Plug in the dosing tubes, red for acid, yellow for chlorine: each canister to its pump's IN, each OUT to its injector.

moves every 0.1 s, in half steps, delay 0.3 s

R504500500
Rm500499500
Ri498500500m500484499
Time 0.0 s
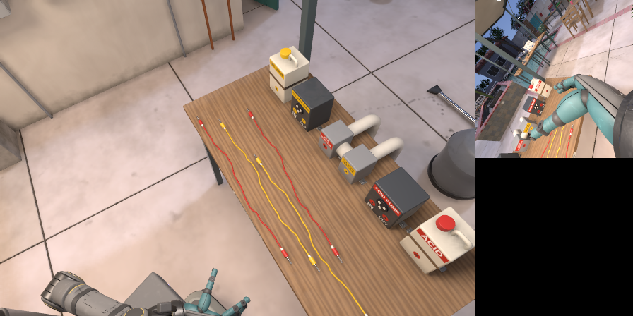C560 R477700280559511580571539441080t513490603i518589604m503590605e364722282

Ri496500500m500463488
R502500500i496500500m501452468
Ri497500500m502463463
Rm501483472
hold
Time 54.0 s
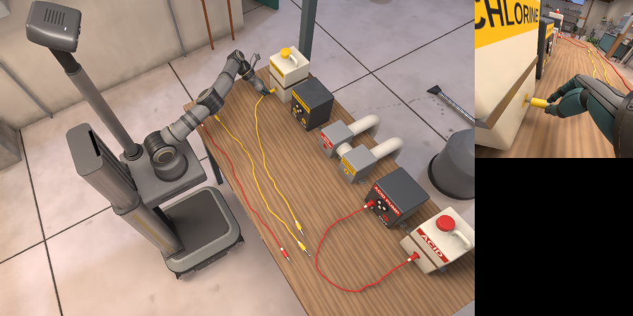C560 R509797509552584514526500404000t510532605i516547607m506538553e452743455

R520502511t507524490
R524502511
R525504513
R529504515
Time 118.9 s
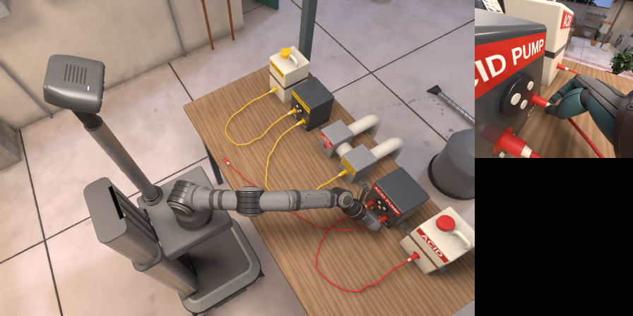C560 R600797347549583526547500412000t510532604i513546606m506537553e489737348

R500500500
hold
hold
hold
Rt503514494i503484493m500500502
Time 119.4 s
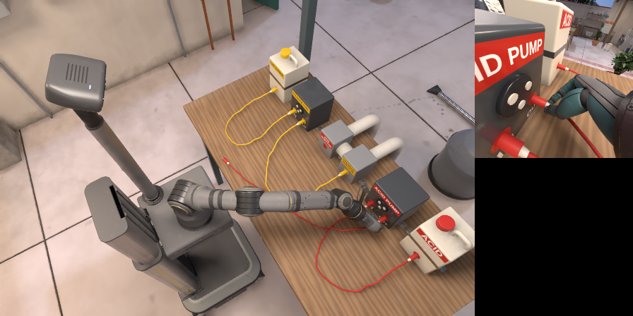C560 R600798347550582527548501412000t511531605i514546606m506537553e489736347

Rt502498499i500503499m500499506
Rt501486500i499516499m500499507
Rt501485500i499519499m500500505
Rt500486500i499517499m500501503
Rt500494500i500507500m500500502
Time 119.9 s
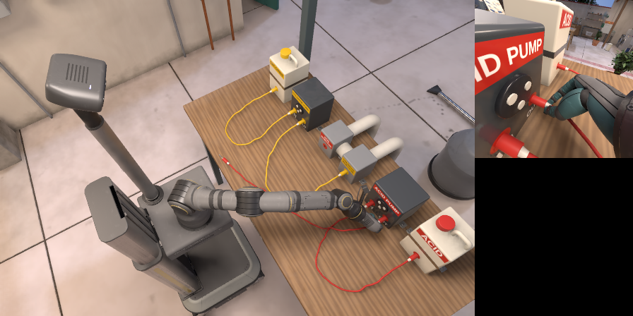C560 R600798347550582527548501412000t512529604i513547606m506537556e488736347

Rm500500503
hold
Ri500499500
R496494500
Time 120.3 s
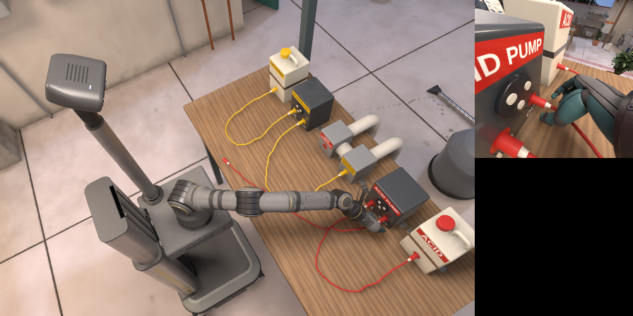C560 R600798346550582527548501412023t512515604i513564605m506537562e488736347

R482476493
R461454486500496500500
R427444485500488500500
R396448489500478500500
R374466496500468500500
R362482504500462500500
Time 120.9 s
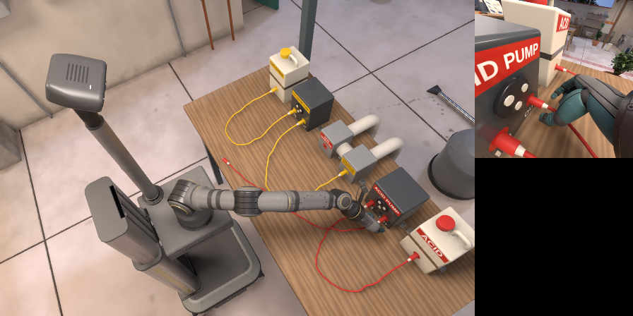C560 R597793345549582528549500413022t512515605i513563605m506537563e484729345

R359496507502456500500e396416493
R361502512502452502500e400434493
R369506514502450504500e405456472
R375508516502448502500e408474456
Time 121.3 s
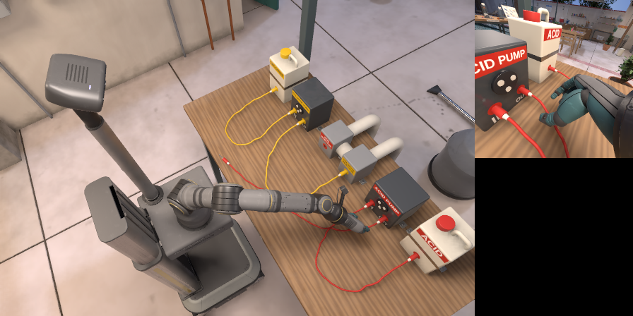C560 R580788345546582534561499420022t512515605i513563605m506537563e471715342

R385510515502448502500e416486452
R393510515502448500500e426490464
R401510517502448500500
R409508518502448500500
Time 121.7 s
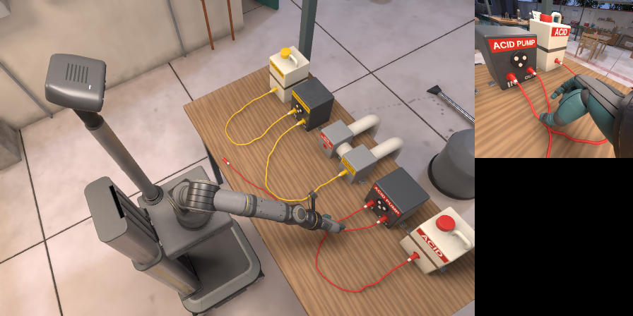C560 R558788346535582545579500439022t512515605i513563605m506537563e456706339

R415508516502448500500
R421508516502448500500
R425510517502448500500
R429510515502448500500
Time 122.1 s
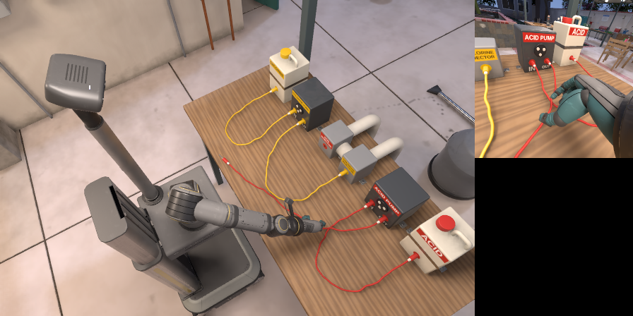C560 R541789349521582554593500464022t512515605i513563605m506537563e444705334

R433510515502450502500
R437510515502450502500
R441510517502450500500
R445512517502450500500
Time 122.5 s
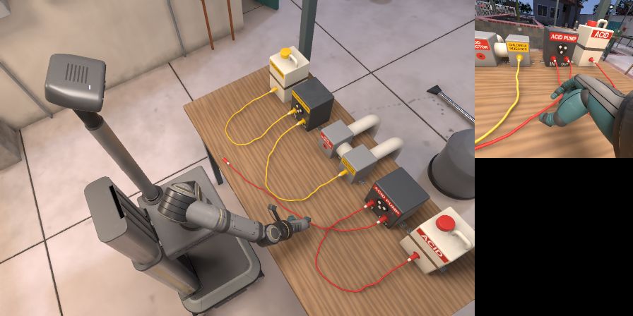C560 R527791352503581558600500495022t512515605i513563605m506537563e440704333

R445512517500450500500
R447512520500450500500
R443512523500450500500
R441514527502450500500
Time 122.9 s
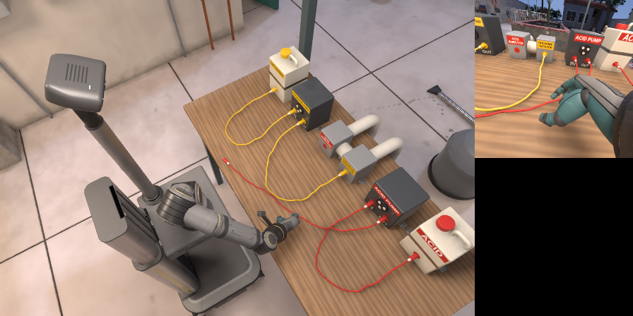C560 R517792354488581558598500520022t512515605i513563605m506537563e440705332

R442514531502458502500
R448514534502468502500
R465510524
hold
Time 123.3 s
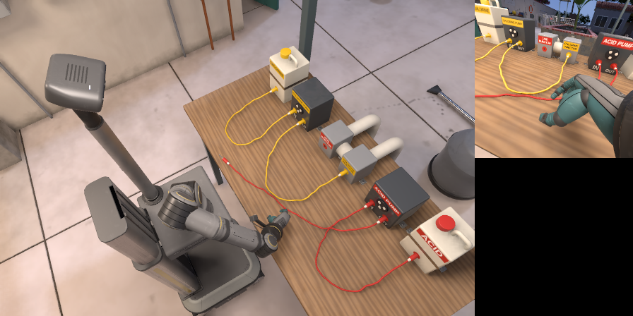C560 R508794358473581552589500546022t512515605i513563605m506537563e441706330

hold
hold
R502500502
hold
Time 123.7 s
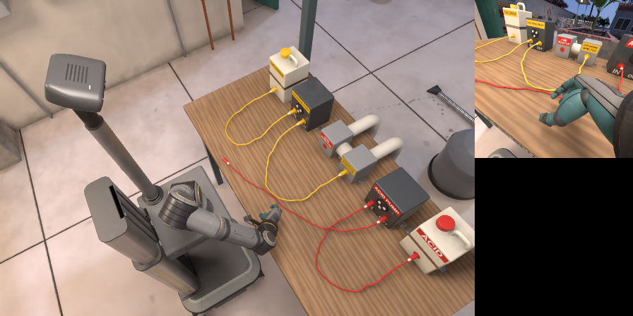C560 R500796362465580549581500558022t512515605i513563605m506537563e441706330

hold
B500501500
B500507500
B500519500
B499533499
B499545499
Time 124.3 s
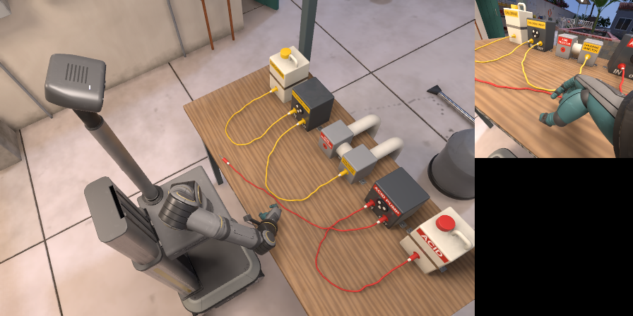C560 R500796362465580549581500558022t512515605i513563605m506537563e441706330

B499554499
B499560500
B499563499
B499563499
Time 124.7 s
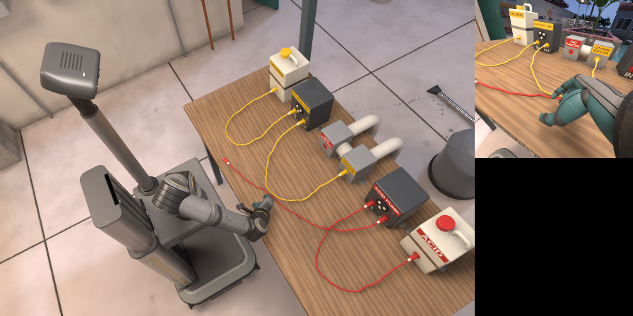C560 R493796375465580549581500558022t512515605i513563605m506537563e435706341

B500559499
B500552499
B499542499
B499530500
